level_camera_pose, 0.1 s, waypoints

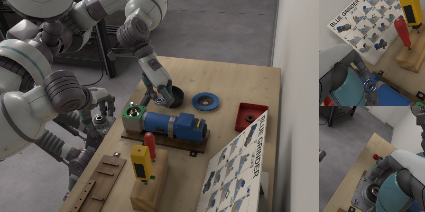R -247 639 689, 2 100 2, 32 -3 95, 67, tips 22 14 153, 34 102 155, 9 102 154. L -56 660 789, 4 100 -2, -67 5 74, 15, tips 25 -33 133, 26 -82 135, 9 -56 79. Base. Camera 817, -6 65 76, 100 9 0
R438660422502600502532497595067t500500500i500500500m500500500 L486665447504600498433505574015t500500500i500500500m500500500 B500500500

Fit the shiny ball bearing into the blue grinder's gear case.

R438660422502600502532498595053t504543490i497478497m498477494 L467661453504600498434504575000t501488496i502514494
